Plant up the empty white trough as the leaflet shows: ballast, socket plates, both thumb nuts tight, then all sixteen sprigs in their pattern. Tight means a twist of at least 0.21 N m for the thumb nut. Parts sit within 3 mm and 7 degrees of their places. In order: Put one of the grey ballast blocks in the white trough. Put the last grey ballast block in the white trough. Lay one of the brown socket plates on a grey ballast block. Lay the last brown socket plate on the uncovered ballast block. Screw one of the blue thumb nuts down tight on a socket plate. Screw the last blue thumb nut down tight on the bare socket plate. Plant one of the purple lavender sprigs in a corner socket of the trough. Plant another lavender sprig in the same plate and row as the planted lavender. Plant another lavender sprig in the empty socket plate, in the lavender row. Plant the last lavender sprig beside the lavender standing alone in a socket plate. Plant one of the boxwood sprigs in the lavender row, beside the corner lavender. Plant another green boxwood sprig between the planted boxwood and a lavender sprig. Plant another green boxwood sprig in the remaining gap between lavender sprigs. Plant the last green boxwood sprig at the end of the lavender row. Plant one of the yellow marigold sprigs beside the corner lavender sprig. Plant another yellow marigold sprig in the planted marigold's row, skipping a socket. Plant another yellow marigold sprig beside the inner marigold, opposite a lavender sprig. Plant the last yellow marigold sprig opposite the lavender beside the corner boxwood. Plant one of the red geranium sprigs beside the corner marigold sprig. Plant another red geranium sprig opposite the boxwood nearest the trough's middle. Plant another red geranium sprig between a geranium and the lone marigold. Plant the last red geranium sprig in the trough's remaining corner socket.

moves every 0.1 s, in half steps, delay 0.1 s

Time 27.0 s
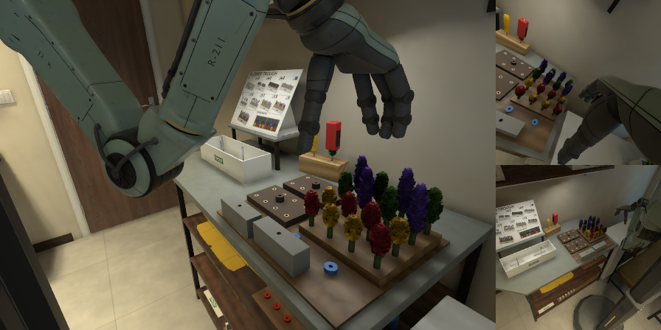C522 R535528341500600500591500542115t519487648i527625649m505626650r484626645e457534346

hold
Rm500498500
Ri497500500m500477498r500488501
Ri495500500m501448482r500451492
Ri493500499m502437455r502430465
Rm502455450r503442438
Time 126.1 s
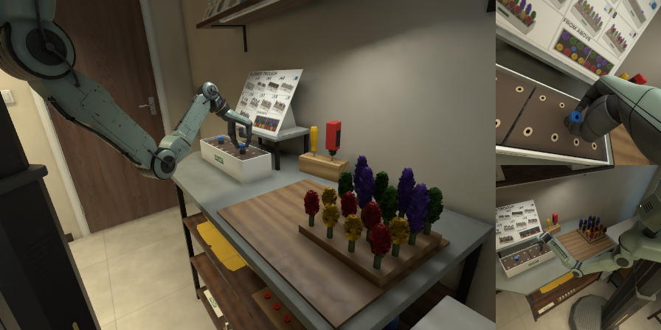C522 R488581519501600500596499529013t520534649i520579650m509554576r487552568e423569443

R500500500
R498500499t500499500
R491500498500500502500t500499500i500501500
R487500497t500497500i500503500
R483502496t500492500i499506499m500499504r500498504
R481502490500498500500t500489500i499509499m500498508r500499506
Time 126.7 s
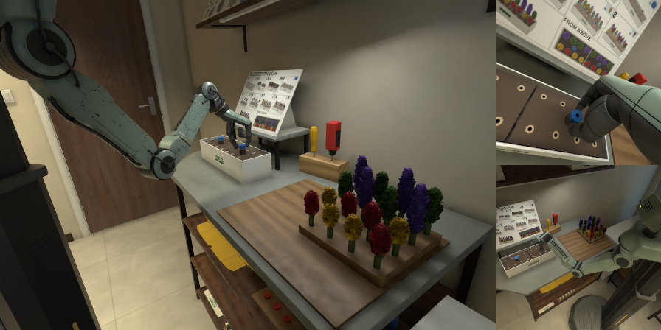C522 R486581519500600500596500529018t520532648i520585650m509554576r487552568e422570443

R483502471500492500500t500491500i499507499m500498509r500499506
R484502457498484500500m499500507r500499506
R472500461498482500500m499501505r500498505
R460500479500482502500i501495500m500501504r500498505
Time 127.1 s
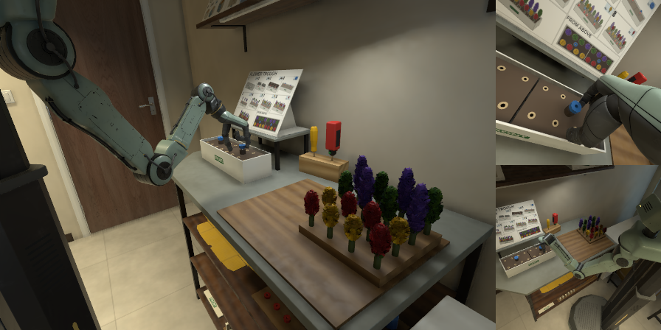C522 R483581512500600500593500537034t520522648i518598649m508552586r487550576e419574436

R458500506500482502500i501495500
R468500528500480500500i502493500m500500501
R490502544500478500500i501496501
R514504544498480500500i501500501
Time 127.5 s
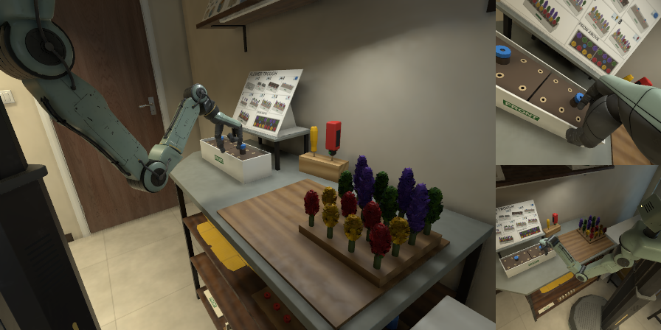C522 R475581513501600500587499549030t520522648i520588649m508553589r487548580e417575435

R537502528500482502500i500503501
R551498507500482502500i500504500
R551498480502482500500i499506500
R542498459502484500500i498506500
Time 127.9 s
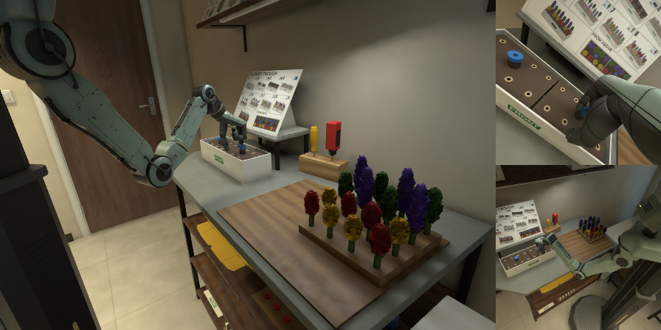C522 R481581519500600499580501560029t520522649i522587650m508553589r487548580e422572438

R520498446500484500500
R494498448500482500500i498495500
R469500466500482500500i499494500
R457500492500482500500i500493500
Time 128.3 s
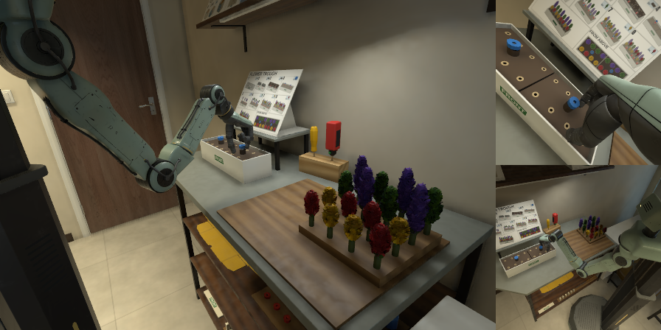C522 R485581508500600500569500572033t520522648i519595650m508553589r487548580e423576429

R463500517500482500500
R477502534500480500500i500497500
R502502543498480500500i500501500
R524502542500482502500
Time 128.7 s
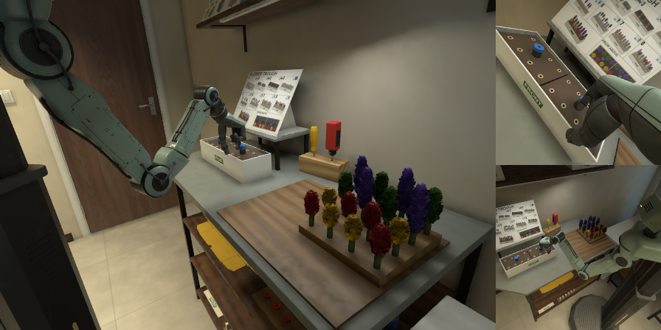C522 R478581510501600500560500580029t520522648i519587650m508553589r487548580e422576429

R543500525500482502500i499505500
R554498502500482500500i499507501
R554498477502484500500i498508501
R545500455502486500500i497503500
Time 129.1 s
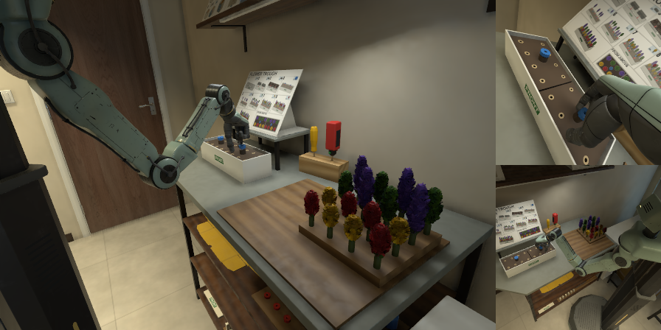C522 R484581516500600499546501589031t520522649i521592650m508553589r487548580e428572433

R516500447500484500500i498497499
R486500456500484500500i499494499
R466500477500482500500i500495500
R459500499498482500500i501494500
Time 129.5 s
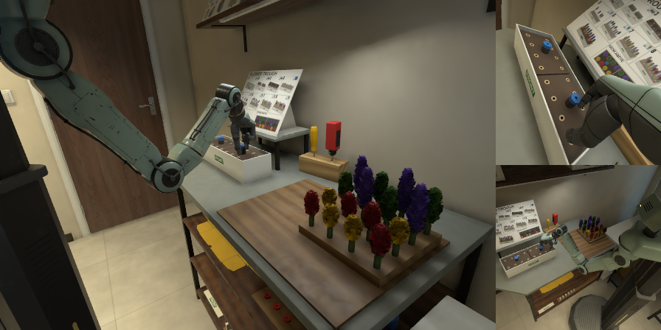C522 R488581506500600500535500594034t520522648i518596650m508553589r487548580e431574428

R467502524498482500500
R483502541500480500500
R509500545500480502500
R532500540500482502500i499505500
